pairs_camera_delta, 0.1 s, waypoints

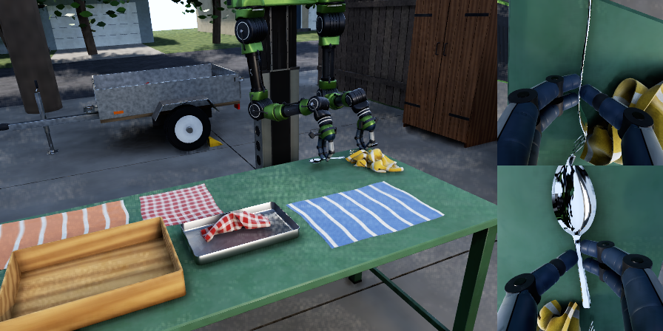R 346 -37 1671, 5 92 38, -38 -34 86, 2, tips 0 -11 146, 12 8 146, -12 10 147. L 550 -89 1772, 5 92 39, 55 30 -78, 0, tips 0 8 145, 12 -8 146, -12 -8 147. Base. Camera 673, -5 -92 -39

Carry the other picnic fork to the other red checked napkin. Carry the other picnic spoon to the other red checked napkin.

R: position x=+0 y=+0 z=-1 rotation rx=-0.1 ry=+0.5 rz=+0.1 grip=-2 thumb thumb_x=+0 thumb_y=+5 thumb_z=-2 index index_x=+0 index_y=-5 index_z=-2 middle middle_x=+0 middle_y=-4 middle_z=-2 | L: position x=+0 y=+1 z=+1 thumb thumb_x=+0 thumb_y=-7 thumb_z=-3 index index_x=+0 index_y=+6 index_z=-2 middle middle_x=+0 middle_y=+4 middle_z=-2 | base forward=+0 left=-1 turn_left=+0.0
